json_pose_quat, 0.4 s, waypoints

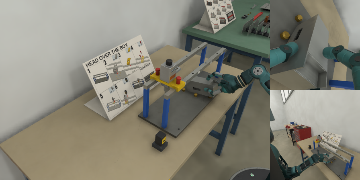R 121 -497 100, 2 -89 -46, -84 -26 48, 52, tips 0 -39 154, 20 12 153, -35 20 156. Base. Camera 1034 97 807, -47 -65 -59, -81 59 0
{"arm": {"position": [0.121, -0.497, 0.100], "rotation": [0.454, 0.753, -0.403, 0.254], "gripper": 0.052, "thumb": [0.000, -0.039, 0.154], "index": [0.020, 0.012, 0.153], "middle": [-0.035, 0.020, 0.156]}, "base": [0.000, 0.000, 0.000]}

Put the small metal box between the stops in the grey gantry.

{"arm": {"position": [0.124, -0.505, 0.099], "rotation": [0.460, 0.748, -0.399, 0.265], "gripper": 0.038, "thumb": [0.000, -0.024, 0.150], "index": [0.020, 0.011, 0.153], "middle": [-0.014, 0.010, 0.150]}}
